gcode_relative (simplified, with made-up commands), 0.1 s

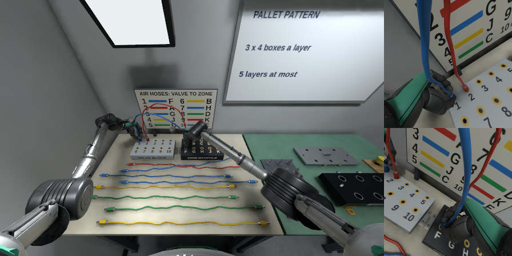R 577 35 82, -2 18 -98, 100 8 -1, 9, tips 16 30 124, 23 52 125, 6 56 125, -10 41 61, -22 40 55. L 633 318 82, -4 -19 -98, -100 8 2, 16, tips 15 -31 124, 24 -63 125, 6 -63 125, -10 -41 62, -21 -39 58. Base. Head 0 40. Camera 90 1 617, 76 0 -65, 0 -100 0

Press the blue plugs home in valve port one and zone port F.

T1 G91 G1 X0.0 Y0.0 Z0.0 A0.0 B0.0 C0.0 S19.2
T1 M100 (thumb) -1.0 -2.8 0.0
T1 M100 (index) 1.2 8.6 0.3
T1 M100 (middle) 0.0 5.7 -0.1
T1 M100 (ring) 0.2 0.7 2.5
T1 M100 (little) -0.3 0.0 1.0
T2 G91 G1 X-0.5 Y0.3 Z0.5 A0.0 B0.0 C0.0 S20.4
T2 M100 (thumb) -0.1 -1.8 -0.4
T2 M100 (index) -0.6 1.9 -0.5
T2 M100 (middle) -0.4 1.0 -0.2
T2 M100 (ring) 0.0 0.7 1.1
